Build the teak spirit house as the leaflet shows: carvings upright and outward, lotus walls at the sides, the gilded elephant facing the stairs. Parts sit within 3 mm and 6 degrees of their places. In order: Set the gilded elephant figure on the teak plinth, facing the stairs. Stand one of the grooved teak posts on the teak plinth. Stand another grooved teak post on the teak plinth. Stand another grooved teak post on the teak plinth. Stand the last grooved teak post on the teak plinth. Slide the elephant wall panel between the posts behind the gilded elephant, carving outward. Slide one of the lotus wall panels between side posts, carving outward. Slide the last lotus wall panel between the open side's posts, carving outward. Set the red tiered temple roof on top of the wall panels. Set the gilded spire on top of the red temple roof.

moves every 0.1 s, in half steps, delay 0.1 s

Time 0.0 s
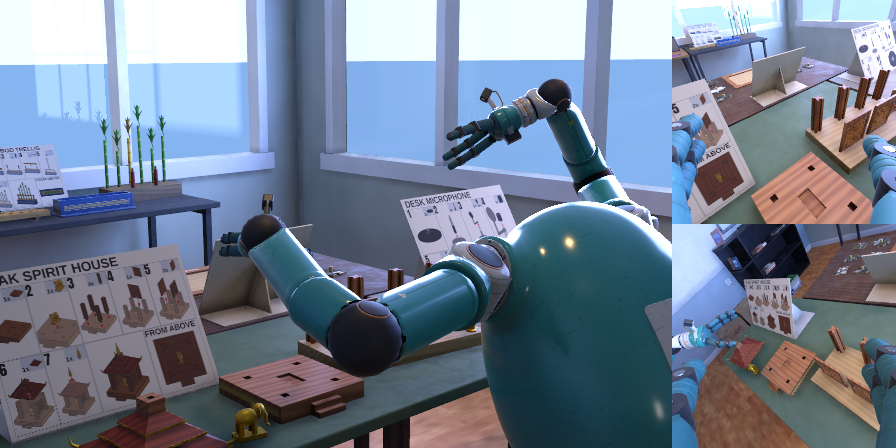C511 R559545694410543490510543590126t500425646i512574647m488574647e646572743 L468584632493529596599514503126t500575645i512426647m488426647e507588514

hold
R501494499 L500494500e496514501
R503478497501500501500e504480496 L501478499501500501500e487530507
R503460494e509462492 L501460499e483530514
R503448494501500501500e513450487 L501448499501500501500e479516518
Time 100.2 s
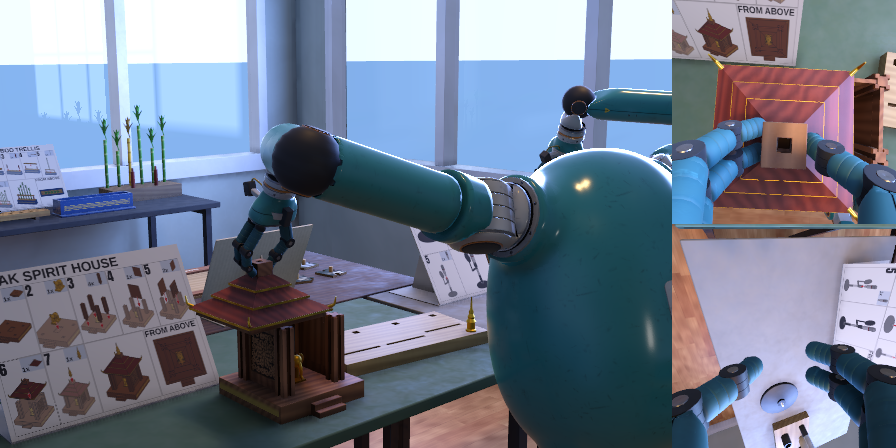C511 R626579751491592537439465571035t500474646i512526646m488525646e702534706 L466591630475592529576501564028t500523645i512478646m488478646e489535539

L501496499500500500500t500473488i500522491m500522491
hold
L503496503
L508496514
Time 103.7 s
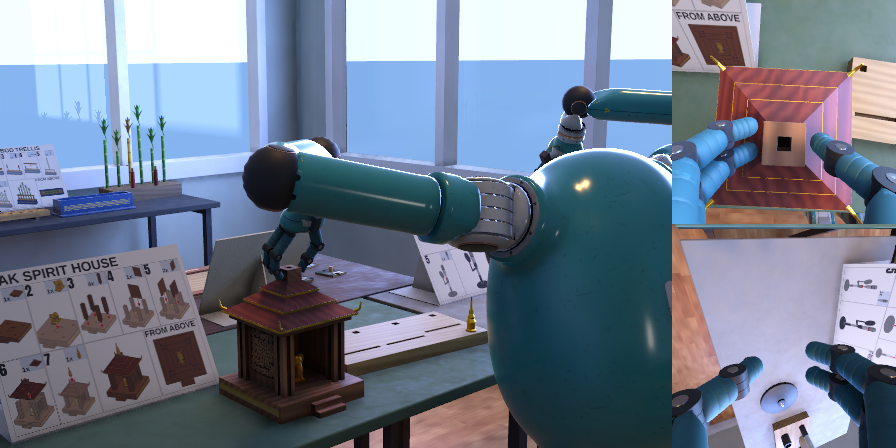C511 R626579751491592537439465571035t500474646i512526646m488525646e702534706 L477595651474592530577500564043t500530645i512471646m488471646e477543561

L516450513t500498500i500502500m500502500
L538464530500506500500t500495499i500504499m500504499
L563480550501512499500t500501501i500500501m500500501e488498559
L579494560500516497500e488500576
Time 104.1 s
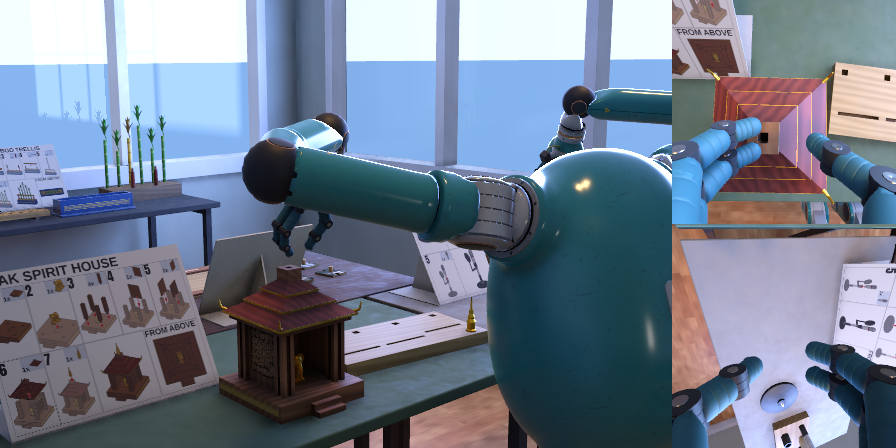C511 R626579751491592537439465571035t500474646i512526646m488525646e702534706 L483586656476592531579500561035t500526645i512474646m488474646e476541565

L585502563500516497500
L585506563503516497500
L585510563503516497500
L583510564501516499500
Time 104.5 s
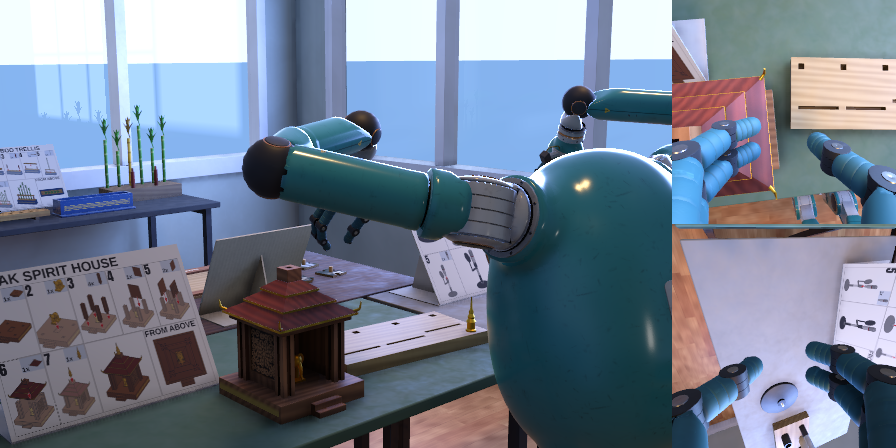C511 R626579751491592537439465571035t500474646i512526646m488525646e702534706 L502586670481592535586498551038t500528646i512473647m488473647e475542583

L585512565500516497500
L586512564499516499500e524502595
L585512563499516499500
L583510564497516500500
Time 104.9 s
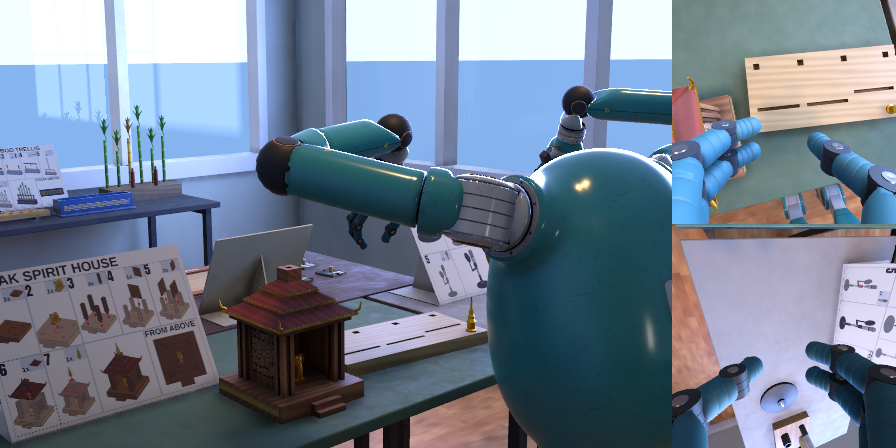C511 R626578751491592537439465571035t500474646i512526646m488525646e702534706 L521589684487592536592497540038t500528646i512473647m488473647e478544605

L583512564496516499500
L586510564496516499500
L585510563494516500500
L583512564493516501500
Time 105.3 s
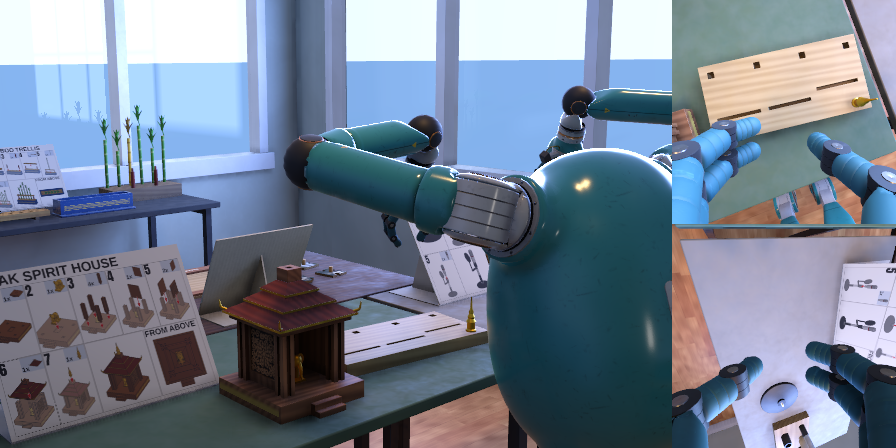C511 R626579751491592537439465571035t500474646i512526646m488525646e702534706 L540591698492594533596498529038t500528646i512473647m488473647e488545626

L583512564492516500500
L583516564492514500500
L582522563492514500500
L579534560492514500500
